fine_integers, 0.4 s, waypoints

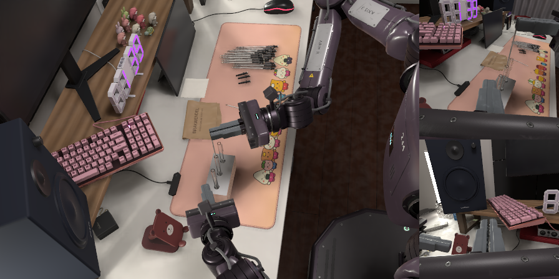R 532 -28 1004, 90 43 0, 43 -90 0, 2. L 536 92 935, 41 -85 -34, -90 -43 0, 0. Base. Camera 309 517 1837, 23 -52 -82, -97 -22 -13
53198,-2807,100359,-19769,-4435,-19769,226,53626,9229,93467,18349,-11555,12846,0,0,0,0

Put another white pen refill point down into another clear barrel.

53208,-2869,94925,-19748,-4437,-19782,473,53648,9220,93457,18351,-11556,12843,0,-9,25,0
